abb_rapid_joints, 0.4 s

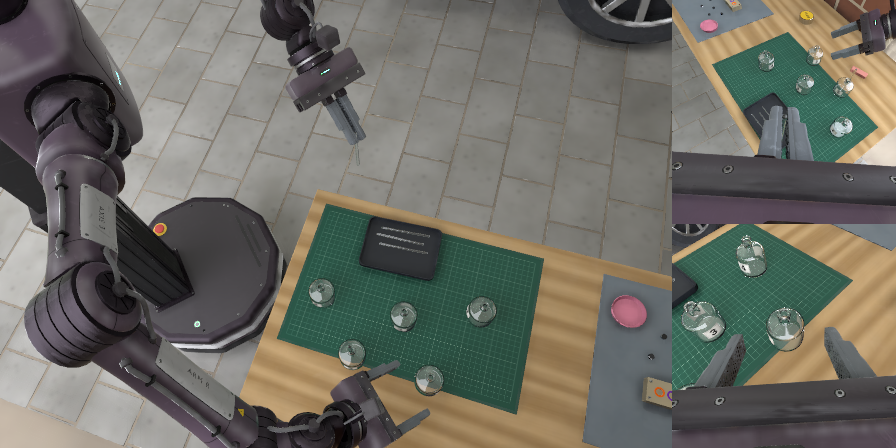R joints 24 110 -94 76 41 31 -71, 339 -719 80, 81 4 -59, 5 -100 0, 78. L joints 84 -17 -63 66 -61 -12 -102, 445 -361 285, 10 -78 -61, -99 -13 0, 4. Torso joints 721. Camera 258 -793 971, 12 41 -91, 89 -45 -9
T_ROB_R: MoveAbsJ [23.7,110.1,-94.1,75.8,40.7,30.6,-71.5], vmax, fine, tool0;
T_ROB_R: g_MoveTo 77.9;
T_ROB_L: MoveAbsJ [84.2,-16.8,-62.9,65.7,-60.6,-11.6,-102.3], vmax, fine, tool0;
T_ROB_L: g_MoveTo 3.7;
Set_torso [720.8];

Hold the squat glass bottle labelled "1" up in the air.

T_ROB_R: MoveAbsJ [23.6,108.2,-93.5,74.5,40.0,30.1,-71.9], vmax, fine, tool0;
T_ROB_L: MoveAbsJ [84.2,-16.9,-62.9,65.5,-60.5,-11.6,-102.4], vmax, fine, tool0;
T_ROB_L: g_MoveTo 0.0;
